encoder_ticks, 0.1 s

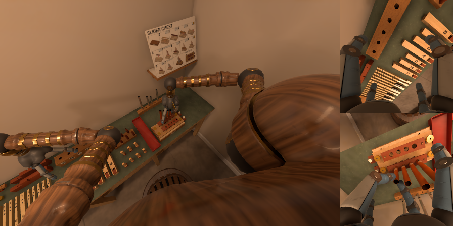R joints 59 76 -109 115 68 -79 23, 578 -258 963, 1 0 -100, 79 61 1, 12, tips 0 -16 179, 124 0 173, 0 15 179, -122 0 173. L joints -22 50 84 107 -52 -105 12, 536 541 980, 0 0 -100, 0 -100 0, 195, tips 0 110 179, 110 0 179, 0 -110 179, -110 0 179. Torso joints 484. Base. Head -25 56. Camera 102 -31 1716, 50 -24 -83, -42 -91 0
2715,2911,808,3353,2823,1147,2306,12,0,-16,179,124,0,173,0,15,179,-122,0,173,1803,2621,3005,3269,1451,849,2180,195,0,110,179,110,0,179,0,-110,179,-110,0,179,484,0,0,2048,1763,2687

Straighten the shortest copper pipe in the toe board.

2712,2914,805,3352,2827,1152,2269,0,0,-9,174,116,0,176,0,4,173,-117,0,176,1803,2621,3004,3269,1451,849,2180,195,0,110,179,110,0,179,0,-110,179,-110,0,179,484,0,0,2048,1764,2687
